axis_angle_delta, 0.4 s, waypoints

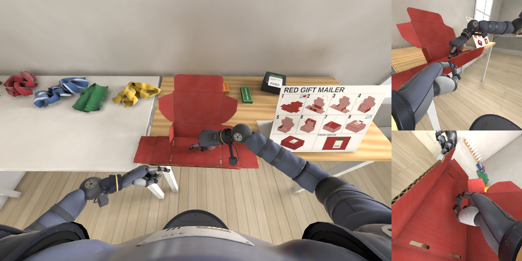R 461 -39 803, 21 13 -97, 10 98 15, 0, tips 33 77 95, 29 110 121, 5 40 64, -10 37 59, -22 37 54. L 290 151 818, -17 -69 -70, -80 51 -31, 0, tips 33 -78 95, 28 -110 121, 5 -40 64, -10 -38 58, -22 -37 54. Base. Head 0 55. Camera 121 -1 1431, 57 0 -82, 0 -100 0

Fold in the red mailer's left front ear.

right position: -0.4 -0.3 -1.2; rotation: -0.93 0.13 0.33 3.2; thumb: 0.0 0.0 0.0; index: 0.4 -1.5 0.4; middle: 0.0 0.0 0.0; ring: 0.0 0.0 0.0; little: 0.0 0.1 0.0
left position: 1.5 4.1 -0.4; rotation: 0.66 -0.55 -0.51 17.7; thumb: 0.0 0.0 0.0; index: 0.0 0.0 0.0; middle: 0.0 0.0 0.0; ring: 0.0 0.0 0.0; little: 0.0 0.0 0.0
base: 0.0 0.0 0.0
head: -0.1 0.0
